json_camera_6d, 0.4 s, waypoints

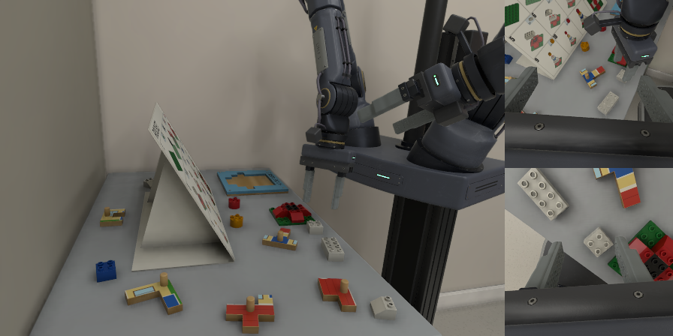R 155 73 782, -13 98 12, -84 -18 51, 56. L 223 -80 582, -65 33 68, 74 8 67, 110. Base. Camera 367, 4 -96 -28
{"right": {"position": [0.155, 0.073, 0.782], "rotation": [-0.519, 0.038, -0.854, -0.844, -0.179, 0.505], "gripper": 0.056}, "left": {"position": [0.223, -0.080, 0.582], "rotation": [-0.162, -0.940, 0.299, 0.740, 0.085, 0.667], "gripper": 0.110}, "base": [0.000, 0.000, 0.000]}

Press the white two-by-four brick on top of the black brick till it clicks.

{"right": {"position": [0.165, 0.100, 0.732], "rotation": [-0.122, -0.012, -0.992, -0.989, -0.077, 0.123], "gripper": 0.056}, "left": {"position": [0.223, -0.080, 0.583], "rotation": [-0.161, -0.940, 0.300, 0.740, 0.086, 0.667], "gripper": 0.110}, "base": [0.000, 0.000, 0.000]}
